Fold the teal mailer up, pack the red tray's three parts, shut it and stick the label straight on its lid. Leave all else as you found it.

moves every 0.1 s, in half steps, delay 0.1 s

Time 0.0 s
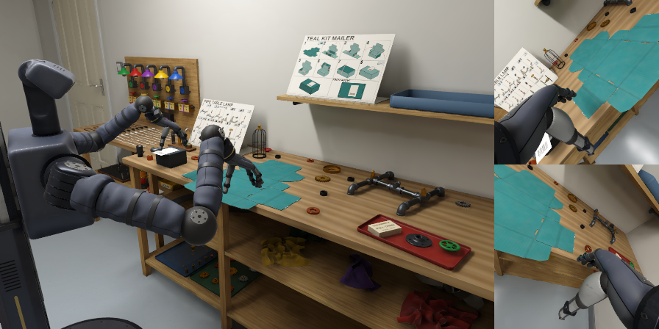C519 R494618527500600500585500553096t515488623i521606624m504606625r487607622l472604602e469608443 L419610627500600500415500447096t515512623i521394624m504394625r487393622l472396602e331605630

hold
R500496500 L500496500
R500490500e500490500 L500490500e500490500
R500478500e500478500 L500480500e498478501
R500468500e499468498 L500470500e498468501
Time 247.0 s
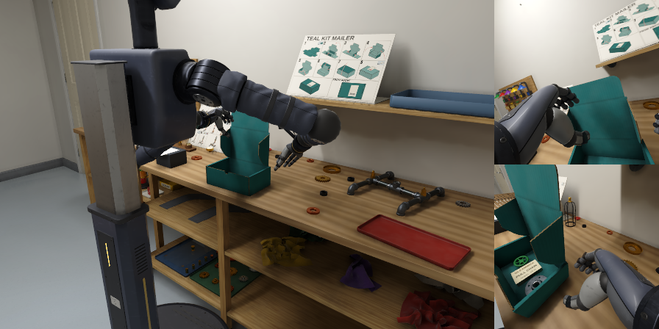C519 R533622594446583514524499597062t515509625i521585626m504585625r487586621l473588609e552557488 L483584606551570549484564425062t515491624i521415626m504414625r487414622l473412609e387609577

R520496513500474492500 L555482518528522513500e523480560
R520496513500474492500 L555482520529522515500e522478558
R520496511498476492500 L556482522528522513500e522476556
R518494514500476492500 L557486526528520511500e519474555
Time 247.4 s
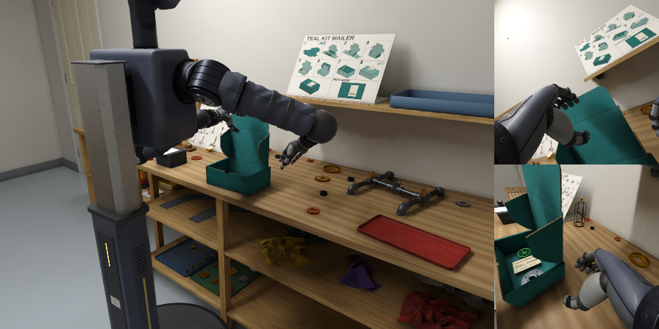C519 R538621596449586504505499600062t515509625i521585626m504585625r487586621l473588609e552559495 L495580610552565556467576444062t515491624i521415626m504414625r487414622l473412609e392605589

R515492517500476492500 L557492532525516508500e518474551
R510490520500476492500 L557506547521510500500
R505484526501478489500 L550518554517506493500
R498480530503478489500 L535530544515502487500
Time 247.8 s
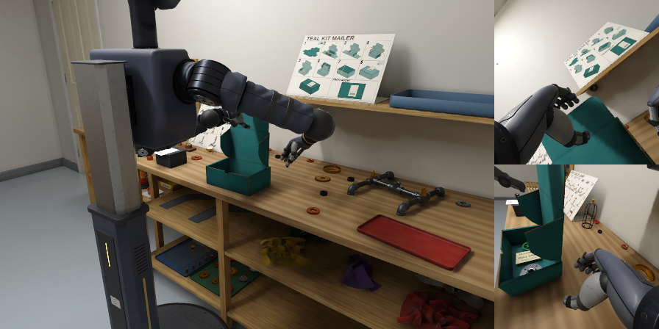C519 R541619599454589495488500599062t515509625i521585626m504585625r487586621l473588609e551559503 L507578618555557562457582463062t515491624i521415626m504414625r487414622l473412609e397600599

R492476531504478486500 L519534524515502486500
R490474532504478486500 L506528507520500482500
R491472534504478486500 L499516498527500476500e491504496
R489472536505478488500 L496510495528500474500e495498504
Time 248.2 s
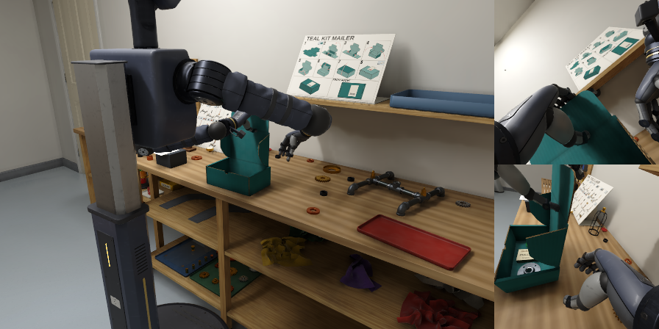C519 R540615606464593490471499596062t515509625i521585626m504585625r487586621l473588609e551558512 L513583624560543567465590474062t515491624i521415626m504414625r487414622l473412609e396600599

R489474536503478489500 L496508495528500474500i499501500
R489476534503478489500 L493512491528500475500
R486474531505480488500 L490518486530500475500i499503500
R480472524504484491500 L483530478527500476500t501501501i500504500
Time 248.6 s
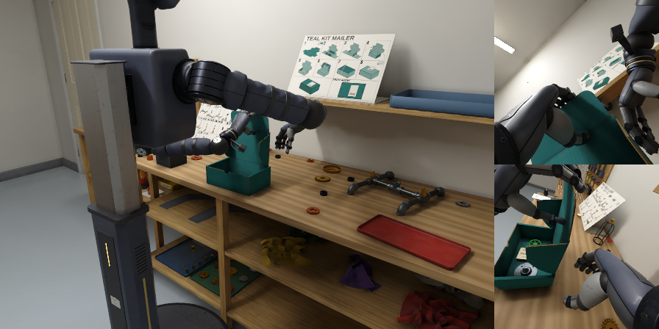C519 R538609613474596488456499590062t515509625i521585626m504585625r487586621l473588609e549555522 L512584623566516574483598493063t514491624i521412625m504414625r487414622l473412609e396600599

R474470520502488493500 L480542472521502480500i500506500
R470468510501492496500 L477556471513502488500
R466470503501496498500 L478566475503500497500i501512501l501506501
R463474494 L478560475495498504500i501513501r500502500
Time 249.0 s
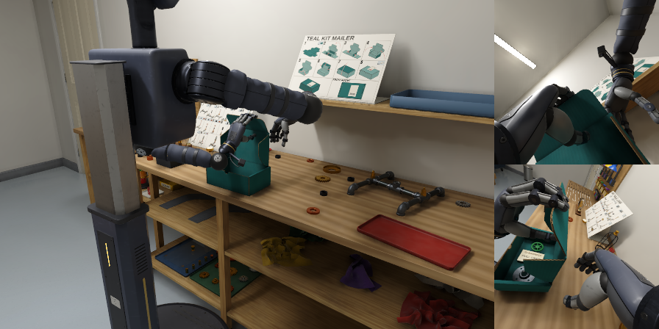C519 R533602617481597488447500585062t515509625i521585626m504585625r487586621l473588609e548552526 L507589617567495574497599510066t515492625i520407624m504414625r487413622l472408608e397600598

R462476484e513486480 L477548471490498509500i500512500r500501500l500504501
R463482473500500500500e515486471 L469540465487500512500i500509500l500503501
R464490468 L464532460483500515500i500508500l500500501e452518470
R468502465 L462530459481498516500l500499500e450518462
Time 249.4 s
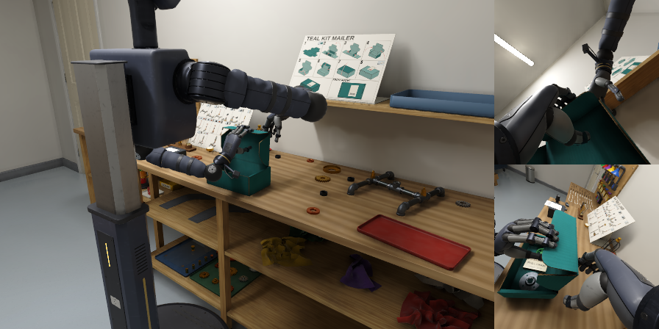C519 R525598614481598489447500585062t515509625i521585626m504585625r487586621l473588609e551549522 L503600610567502574492600504062t515492625i521415625m504414625r487414622l473414609e392603593

R471508464 L464530460481498516500
R473514464 L466532462480498516500i500505500l499497499
R474520466i501500500 L467536464478496517500l499496499
R477526469499498498500 L469538465474496520500i500504500l499496499
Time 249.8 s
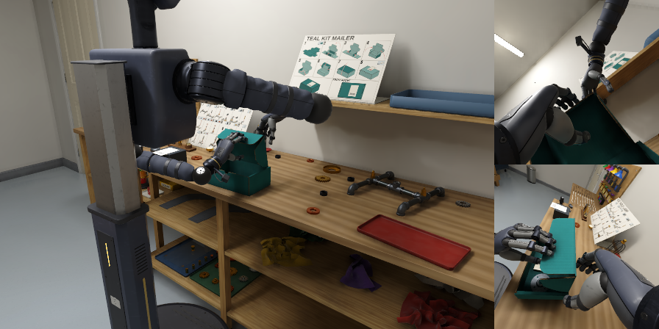C519 R519599606481598489447500585062t515509625i521585626m504585625r487586621l473588609e553550514 L495607601566519573482598491061t515492625i521417625m504414625r487414622l473415610e382607586

R477530471501498498500 L472540466472496520500l499497499
R478532475503500495500 L475542470470494521500i499503500
R479532477503500495500 L480544474469494523500
R484532480504500493500i500499499 L484542480467494524500i499501500
